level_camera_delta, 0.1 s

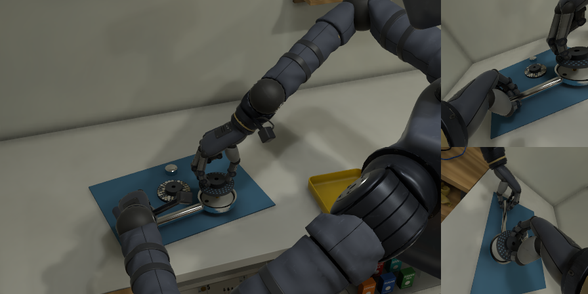R -3 844 1051, 0 100 0, -99 0 -13, 32, tips 15 24 124, 24 70 125, 6 72 125, -10 42 56, -22 42 51. L -145 901 973, 19 91 38, 46 26 -85, 13, tips 15 -31 124, 22 -58 125, 3 -60 124, -13 -60 122, -28 -56 109. Base. Camera 926, 0 58 81, 100 0 0

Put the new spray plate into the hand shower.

R500501500500500500485t501521494i499490498m500489497r500500500l501499501 L499501500500500500488t503471488i499512495m501513493r500503499l500500500 B500500500
